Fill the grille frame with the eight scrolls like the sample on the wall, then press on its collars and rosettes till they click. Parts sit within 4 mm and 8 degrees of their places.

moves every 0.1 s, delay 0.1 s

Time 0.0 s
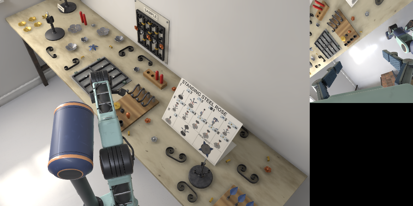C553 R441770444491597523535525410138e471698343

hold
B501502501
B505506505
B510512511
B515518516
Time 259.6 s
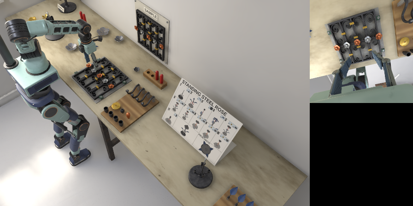C553 R401823569500600500567500426080e342716514

done
